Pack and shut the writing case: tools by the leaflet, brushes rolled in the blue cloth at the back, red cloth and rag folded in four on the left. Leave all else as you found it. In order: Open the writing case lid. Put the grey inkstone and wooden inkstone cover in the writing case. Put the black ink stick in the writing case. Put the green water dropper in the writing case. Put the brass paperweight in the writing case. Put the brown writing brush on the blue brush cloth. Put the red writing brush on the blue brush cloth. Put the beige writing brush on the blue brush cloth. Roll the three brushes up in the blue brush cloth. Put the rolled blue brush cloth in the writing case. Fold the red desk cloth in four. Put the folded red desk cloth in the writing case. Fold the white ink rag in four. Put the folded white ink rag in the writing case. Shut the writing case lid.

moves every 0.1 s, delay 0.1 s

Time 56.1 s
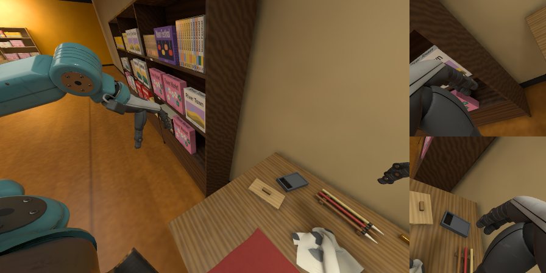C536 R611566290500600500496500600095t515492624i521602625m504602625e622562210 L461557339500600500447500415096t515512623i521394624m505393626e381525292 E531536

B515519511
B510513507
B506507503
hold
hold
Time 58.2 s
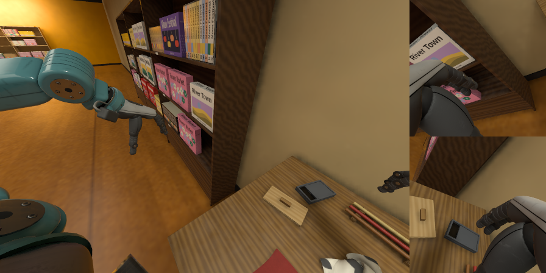C536 R608568285500600500496500600095t515492624i521602625m504602625e621564205 L458559334500600499447499415096t515512623i521394624m505393626e379517283 E531536

R500517499e505519503 L499518499e503514492
R499511499e505515504 L499512499e502512492
L499504499e501505494
hold
R500499499
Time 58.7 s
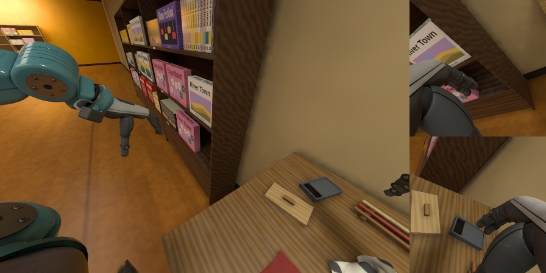C536 R606565281500600500496500600095t515492624i521602625m504602625e621562203 L455556330500600499447499415096t515512623i521394624m505393626e378513275 E531536

L500501500500500500500
hold
E496499
E477498
E446495
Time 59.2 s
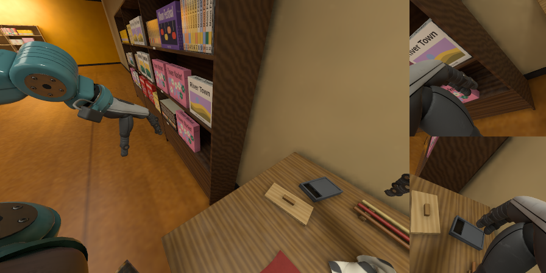C536 R606565282500600500496500600095t515492624i521602625m504602625e621562203 L455556330500600500448500415096t515512623i521394624m505393626e378513275 E531536

E412492
E387490
E376489
E382490
E405492
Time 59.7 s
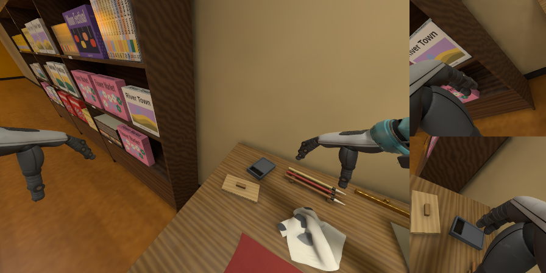C533 R572566322499600500453500588095t515492624i521602625m504602625e621563259 L415557300500600500490500400096t515512623i521394624m505393626e370514217 E505533

E440495
hold
hold
hold
hold
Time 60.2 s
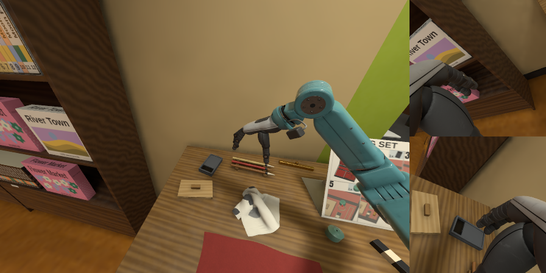C532 R537566341499600500426500567095t515492624i521602625m504602625e604563297 L397557268500600500524500403096t515512623i521394624m505393626e382514174 E486532

hold
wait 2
Le494510502
Le488521506
Le486526508
Le487525509
